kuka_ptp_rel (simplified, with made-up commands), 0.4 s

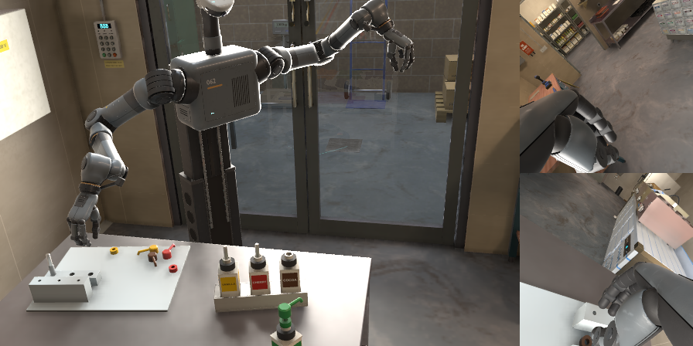R joints -52 38 29 126 23 -62 57, 252 -607 1061, 1 0 -100, 52 -85 1, 25, tips 17 26 123, 25 67 124, 6 68 124, -13 40 67. L joints -25 81 54 118 74 -91 37, 426 538 1379, 0 0 -100, -90 -44 0, 5, tips 17 -36 124, 24 -57 125, 6 -57 125, -13 -40 67. Torso joints 856. Base. Camera 1709 -929 1906, -75 49 -43, 57 82 -7

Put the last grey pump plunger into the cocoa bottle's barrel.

R: PTP_REL {A1 0.90, A2 -7.01, A3 8.05, A4 -9.63, A5 5.86, A6 4.75, A7 -12.98}
R: GRIP(24.5)
L: PTP_REL {A1 -0.08, A2 -0.18, A3 0.03, A4 0.20, A5 -0.10, A6 0.00, A7 0.03}
L: GRIP(4.9)
SET_torso({t1 1.0})
